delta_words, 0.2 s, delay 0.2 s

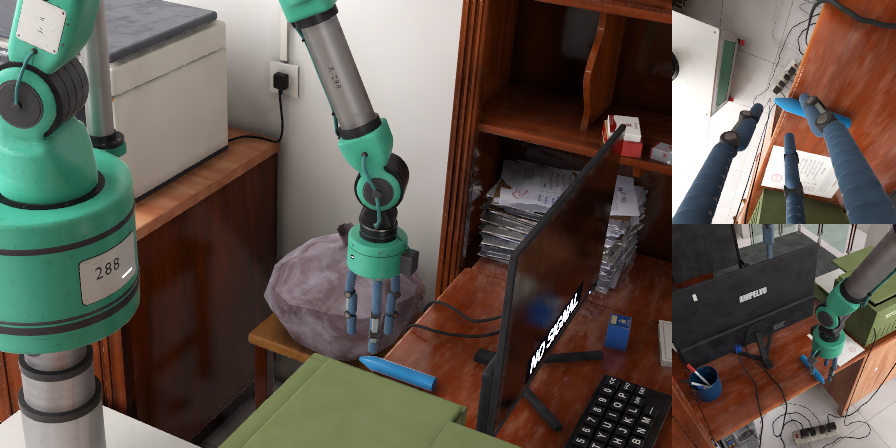R 98 1017 1502, -1 100 -1, 84 1 54, 60. Camera 1092, 2 47 88, 100 -4 0

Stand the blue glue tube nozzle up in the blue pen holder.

R down 10 away 1 cw 2 tipright 1
